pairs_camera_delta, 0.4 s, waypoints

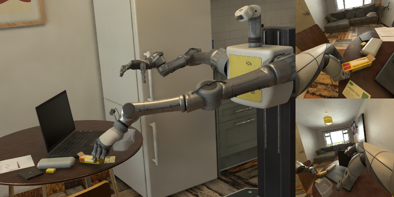R -73 -119 2106, -16 73 -67, -93 -34 -15, 104, tips 9 -10 133, 25 112 135, 7 113 135, -11 113 131. L -206 250 1684, -30 85 43, 56 -21 80, 16, tips 15 -28 134, 16 -72 135, 7 -47 74, -11 -44 66. Camera 670, -8 -97 -24

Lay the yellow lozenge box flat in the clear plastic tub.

R: position x=+0 y=+0 z=+0 rotation rx=+0.0 ry=+0.0 rz=+0.1 | L: position x=+7 y=-73 z=+8 rotation rx=-0.7 ry=+8.3 rz=+3.5 grip=-14 thumb thumb_x=+0 thumb_y=-12 thumb_z=-3 index index_x=+2 index_y=+12 index_z=-3 middle middle_x=+0 middle_y=+0 middle_z=-5 ring ring_x=+0 ring_y=-2 ring_z=-5
